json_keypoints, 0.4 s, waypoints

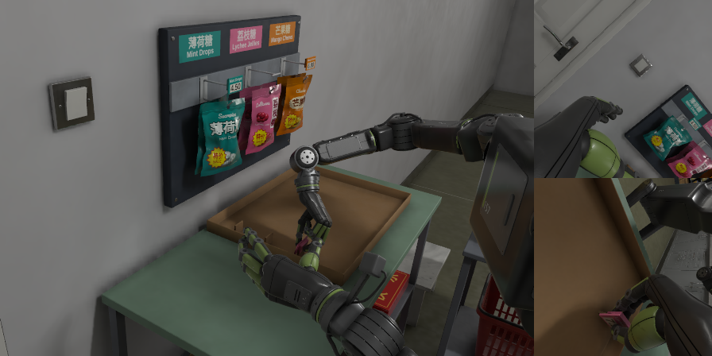R 438 -260 42, 35 36 -86, -91 36 -22, 8, tips 15 32 124, 24 55 126, 7 56 126, -10 40 66, -21 39 59. L 458 129 289, 23 -97 2, -97 -23 -10, 96, tips 15 12 123, 21 -106 124, 4 -106 125, -13 -107 122, -28 -104 102. Base. Camera 395 786 699, 13 -90 -41, -98 -17 6
{"right": {"points": [396.5, -303.2, 146.1, 451.2, -264.9, 45.4, 425.5, -254.7, 39.3], "thumb": [14.8, 32.1, 124.3], "index": [24.2, 55.1, 125.9], "middle": [6.5, 55.8, 125.5], "ring": [-9.7, 40.2, 65.5], "little": [-21.2, 38.8, 59.2]}, "left": {"points": [430.3, 245.4, 287.0, 402.1, 115.2, 283.6, 514.3, 142.2, 295.1], "thumb": [15.0, 12.0, 123.1], "index": [21.1, -105.7, 124.2], "middle": [4.0, -106.2, 125.3], "ring": [-12.6, -106.9, 121.5], "little": [-28.1, -104.4, 102.2]}, "base": [0.0, 0.0, 0.000]}

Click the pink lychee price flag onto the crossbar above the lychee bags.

{"right": {"points": [396.4, -303.3, 151.9, 447.3, -263.4, 50.3, 429.2, -256.2, 46.0], "thumb": [15.7, 42.8, 121.6], "index": [23.2, 49.2, 124.2], "middle": [6.0, 52.3, 123.5], "ring": [-9.7, 40.2, 61.2], "little": [-20.2, 39.9, 54.1]}, "left": {"points": [430.3, 245.4, 287.0, 402.1, 115.2, 283.5, 514.3, 142.2, 295.2]}, "base": [0.0, -0.1, 0.000]}
